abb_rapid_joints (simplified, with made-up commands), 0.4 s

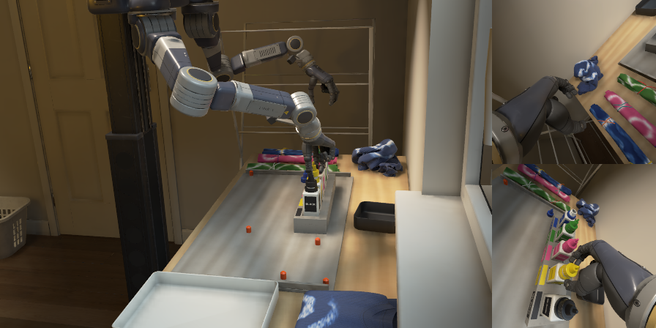R joints 48 67 -104 79 99 -45 -51, 494 -131 153, 0 0 -100, 31 95 -1, 38, tips 15 20 125, 24 73 126, 6 73 126, -10 40 66, -21 39 60. L joints 87 50 -69 84 67 -70 -32, 463 459 227, 0 0 -100, -97 26 0, 60, tips 15 -9 124, 24 -84 125, 7 -84 125, -10 -40 66, -22 -39 60. Torso joints 735. Base. Camera 653 -1601 674, -22 92 -32, 97 22 -5
T_ROB_R: MoveAbsJ [48.2,67.4,-104.5,78.9,98.8,-45.0,-51.1], v10, fine, tool0;
T_ROB_R: g_MoveTo 37.9;
T_ROB_R: Set_thumb [14.6,20.5,124.7];
T_ROB_R: Set_index [24.1,73.4,125.9];
T_ROB_R: Set_middle [6.4,73.4,125.7];
T_ROB_R: Set_ring [-9.7,40.3,65.8];
T_ROB_R: Set_little [-21.4,38.8,59.7];
T_ROB_L: MoveAbsJ [87.5,50.4,-68.9,84.1,66.6,-70.2,-32.2], v10, fine, tool0;
T_ROB_L: g_MoveTo 59.8;
T_ROB_L: Set_thumb [15.0,-9.3,124.5];
T_ROB_L: Set_index [23.8,-84.1,125.4];
T_ROB_L: Set_middle [6.6,-84.1,125.3];
T_ROB_L: Set_ring [-9.9,-40.0,66.0];
T_ROB_L: Set_little [-21.6,-39.4,60.0];
Set_torso [735.5];
Set_base [0.0,0.0,0.0];

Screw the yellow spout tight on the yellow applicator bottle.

T_ROB_R: MoveAbsJ [30.5,67.9,-95.5,54.0,112.6,-77.7,-101.8], v300, fine, tool0;
T_ROB_R: g_MoveTo 38.0;
T_ROB_R: Set_thumb [14.5,20.6,124.7];
T_ROB_R: Set_index [24.0,74.2,125.9];
T_ROB_R: Set_middle [6.4,73.5,125.7];
T_ROB_R: Set_ring [-9.7,40.3,65.6];
T_ROB_R: Set_little [-20.6,39.0,59.1];
T_ROB_L: MoveAbsJ [87.5,50.5,-68.8,84.1,66.7,-70.3,-32.2], v10, fine, tool0;
T_ROB_L: g_MoveTo 60.0;
T_ROB_L: Set_thumb [15.2,-9.0,124.5];
T_ROB_L: Set_index [23.8,-84.3,125.4];
T_ROB_L: Set_middle [6.8,-84.2,125.4];
T_ROB_L: Set_ring [-10.0,-40.0,66.0];
T_ROB_L: Set_little [-21.4,-39.4,60.1];
